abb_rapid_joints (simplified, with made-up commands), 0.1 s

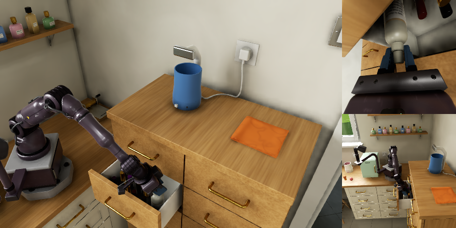R joints 37 48 -1 82 42 38 -82, 479 -276 951, 50 12 -86, -24 97 0, 24. Camera 407 -891 1722, 15 80 -59, 98 -18 0
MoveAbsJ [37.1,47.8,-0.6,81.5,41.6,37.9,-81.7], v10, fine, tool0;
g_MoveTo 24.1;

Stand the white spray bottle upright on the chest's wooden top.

MoveAbsJ [37.7,46.5,-0.9,81.7,41.1,39.1,-81.6], v60, fine, tool0;
g_MoveTo 17.1;
